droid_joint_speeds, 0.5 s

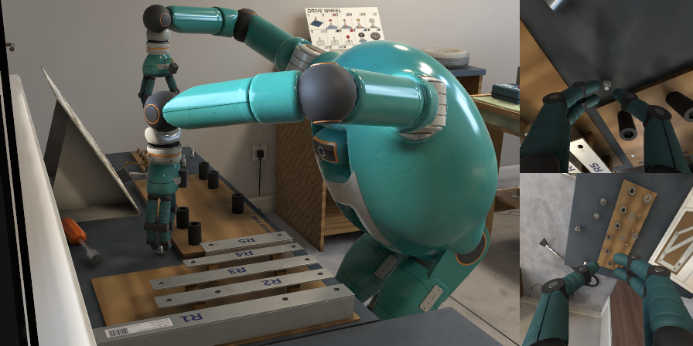R joints 137 111 -97 109 106 -94 5, 429 -438 137, 0 0 -100, 93 36 0, 20, tips 0 -19 145, 12 18 147, -12 18 147. L joints 124 62 -94 92 -80 77 -65, 576 172 29, 5 1 -100, -49 -87 -4, 19, tips 0 18 145, 12 -17 147, -12 -17 147. Torso joints 354. Base. Camera 830 1262 504, -36 -88 -30, -93 37 1

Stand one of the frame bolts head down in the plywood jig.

[0.00, 0.00, 0.00, 0.00, 0.00, 0.00, 0.00, 0.84, 0.000, 0.000, 0.000, 0.000, 0.000, 0.000, 0.000, 0.000, 0.000, -0.03, -0.01, -0.01, 0.00, -0.03, -0.03, 0.01, 0.98, 0.000, -0.009, 0.000, 0.000, 0.011, 0.000, 0.000, 0.011, 0.000, 0.000, 0.000, 0.000, 0.000]
